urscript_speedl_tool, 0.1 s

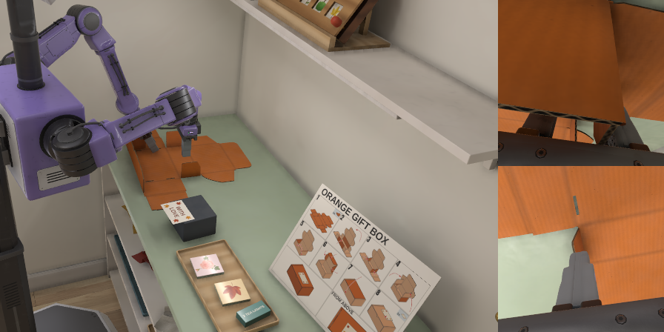R -132 968 1613, 0 100 1, -35 0 94, 0. L -276 1054 1794, 42 89 16, -36 0 93, 48. Base. Camera 1874, 5 53 85, 100 -9 0

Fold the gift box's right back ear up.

speedl(in_tool([0.000, 0.000, 0.000, 0.00, 0.00, 0.00]), a=5) # right
rq_move(255) # right
speedl(in_tool([0.000, 0.000, 0.000, 0.00, 0.00, 0.00]), a=5) # left
rq_move(126) # left
set_base([0.000, 0.000, 0.00])
